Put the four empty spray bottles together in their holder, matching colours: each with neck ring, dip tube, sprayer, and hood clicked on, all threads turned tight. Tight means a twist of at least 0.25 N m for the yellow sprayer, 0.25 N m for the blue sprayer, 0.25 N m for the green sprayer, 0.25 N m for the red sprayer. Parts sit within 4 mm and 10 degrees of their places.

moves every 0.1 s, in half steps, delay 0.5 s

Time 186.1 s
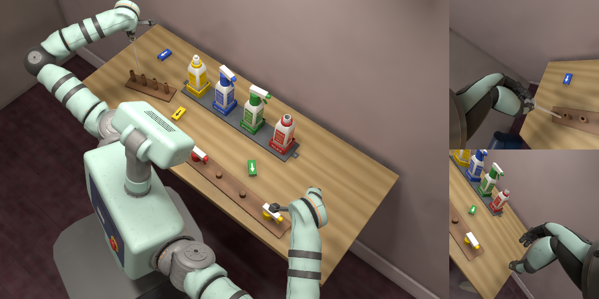C559 R551769369500600500548500588040t512513605i520565606m506566605e528749279 L418774532500600501534500406006t513470604i520452605m506450605e360744475

L589474447500532500500
L589474447499532499500
L589474447499530499500
L589474447499530499500
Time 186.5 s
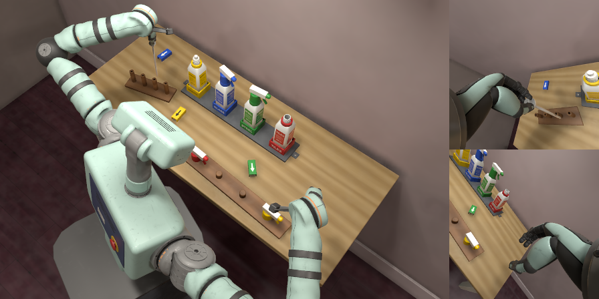C559 R551769369500600500548500588040t512513605i520565606m506566605e528749279 L437769520500600500512500401005t512470604i520453605m505450604e368743483

L589474447499530499500
L589474447499530499500e593486516
L589474447500530500500
L587472447501530499500e589482501
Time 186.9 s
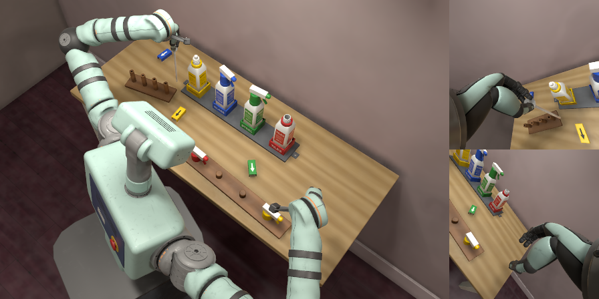C559 R551769369500600500548500588040t512513605i520565606m506566605e528749279 L457763509500600500488500401005t512470604i520453605m505450604e384743494

L587474447500530497500e590486495
L588474448500532497500e588490491
L588474448500532497500e596500487
L588476448499530499500e599506481
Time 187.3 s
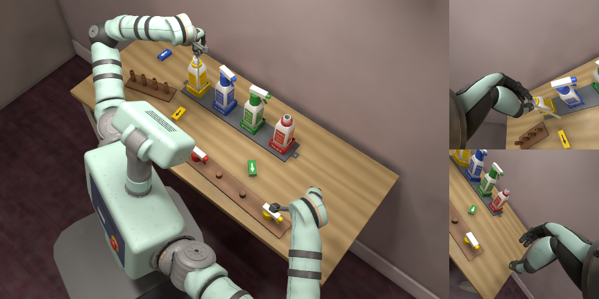C559 R551769369500600500548500588040t512513605i520565606m506566605e528749279 L478758498500600499466499406005t512470604i520453605m505450604e405743500

L589480450499530499500e599512476
L589482450500530497500e596522473
L586488450500530497500
L582496454500528497500
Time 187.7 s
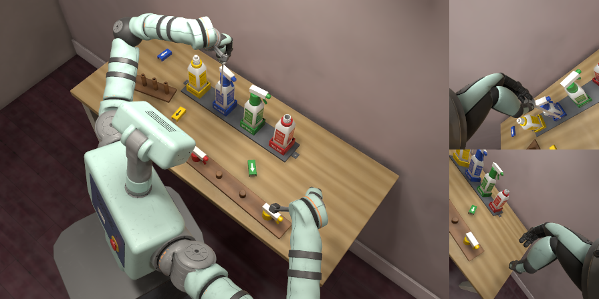C559 R551769368500600500548500588040t512513605i520565606m506566605e528749279 L497753486500600500445500417005t512470604i520453605m505450604e424739499

L569506460500524497500
L553516472500520497500
L529516485500514497500
L507506496
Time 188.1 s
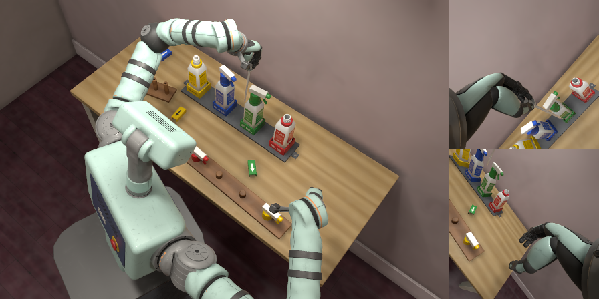C559 R551769369500600500548500588040t512513605i520565606m506566605e528749279 L518748474499600500427499432005t512470604i520453605m505450604e446740494

Lt500495498i500502499m500503499
L496498501
hold
Lt500494499
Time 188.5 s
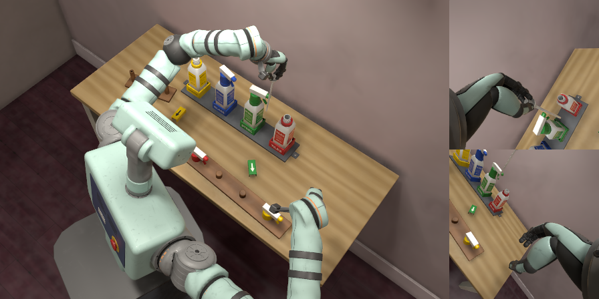C559 R551769368500600500548500588040t512513605i520565606m506566605e528749279 L534750465500600500416500446005t512470604i520453605m505450604e461746487

hold
hold
L496496501
hold
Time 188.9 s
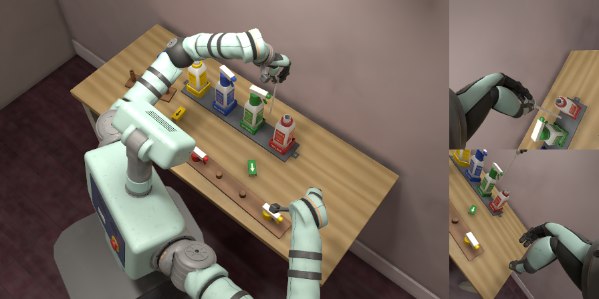C559 R551769368500600500548500588040t512513605i520565606m506566605e528749279 L535751464501600500414500449005t512470604i520453605m505450605e462747486

hold
hold
hold
L496496501
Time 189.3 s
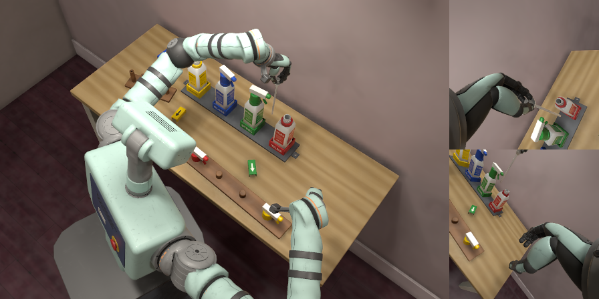C559 R551769368500600500548500588040t512513605i520565606m506566605e528749279 L535751464500600500414500449005t512470604i520453605m505450605e462747486

L494496503
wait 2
L503498500
L531498499
L558498499e552516459
L558502499500500500500
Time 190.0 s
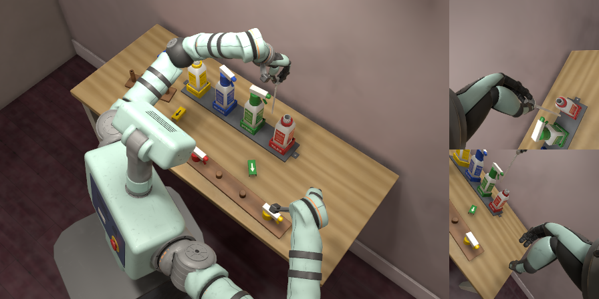C559 R551769368500600500548500588040t512513605i520565606m506566605e528749279 L535751465501600500414500449005t512470604i520453605m505450605e462747487

L543508500t500492497i499503499m500505498
L520506501t501491497i499504499
L504506502t500493497
L497504500t500495498i499503499m500504498
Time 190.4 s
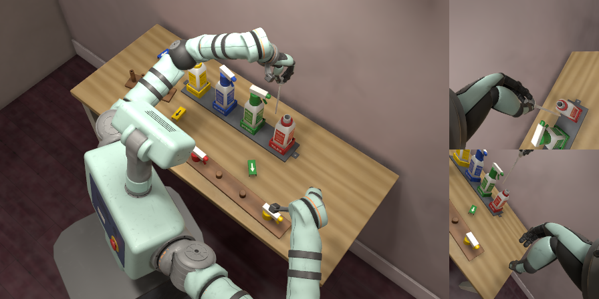C559 R551769368500600500548500588040t512513605i520565606m506566605e528749279 L540751465500600500414500449005t512470604i520453605m505450605e464748485

hold
L497498500
hold
hold
